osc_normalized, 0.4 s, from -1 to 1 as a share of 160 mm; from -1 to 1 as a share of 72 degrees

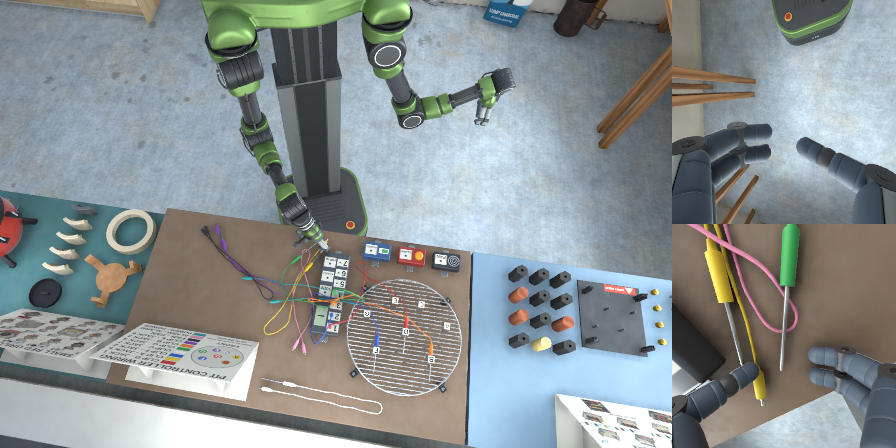R 456 -93 854, 4 3 -100, -78 -63 -5, 47, tips 0 -33 129, 12 31 130, -12 32 131. L 98 664 955, 24 -18 -96, -91 30 -28, 23, tips 0 21 129, 12 -20 131, -12 -19 131. Base. Camera 1066 -130 2389, -40 8 -91, 21 98 0

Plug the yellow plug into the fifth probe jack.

[-0.073, 0.067, 0.002, 0.000, 0.000, 0.000, 0.25, 0.000, 0.000, 0.000, 0.000, 0.000, 0.000, 0.000, 0.000, 0.000, 0.000, 0.000, 0.000, 0.000, 0.000, 0.000, 0.63, 0.000, 0.000, 0.000, 0.000, 0.000, 0.000, 0.000, 0.000, 0.000, 0.000, 0.000, 0.000]
